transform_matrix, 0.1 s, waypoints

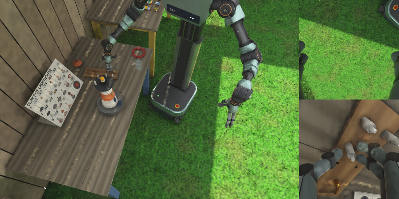R 422 -478 41, 27 4 -96, 52 83 18, 22, tips 0 -20 145, 12 19 146, -12 19 147. L 466 511 339, 1 -1 -100, -83 -56 0, 126, tips 0 79 143, 12 -78 144, -12 -78 144. Base. Camera 1168 414 1444, -42 -26 -87, -54 84 0
right matrix: -0.810 0.523 0.266 0.422 0.551 0.834 0.036 -0.478 -0.203 0.175 -0.963 0.041; gripper: 0.022; thumb: 0.000 -0.020 0.145; index: 0.012 0.019 0.146; middle: -0.012 0.019 0.147
left matrix: 0.560 -0.828 0.006 0.466 -0.828 -0.560 -0.012 0.511 0.013 0.001 -1.000 0.339; gripper: 0.126; thumb: 0.000 0.079 0.143; index: 0.012 -0.078 0.144; middle: -0.012 -0.078 0.144
base: 0.000 0.000 0.000

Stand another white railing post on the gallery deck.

right matrix: -0.817 0.516 0.258 0.422 0.543 0.839 0.042 -0.478 -0.195 0.174 -0.965 0.042; gripper: 0.011; thumb: 0.000 -0.015 0.146; index: 0.012 0.014 0.146; middle: -0.012 0.014 0.147
left matrix: 0.560 -0.829 -0.001 0.467 -0.828 -0.560 -0.010 0.511 0.008 0.006 -1.000 0.338; thumb: 0.000 0.080 0.143; index: 0.012 -0.078 0.145; middle: -0.012 -0.077 0.145
base: -0.001 0.000 0.001
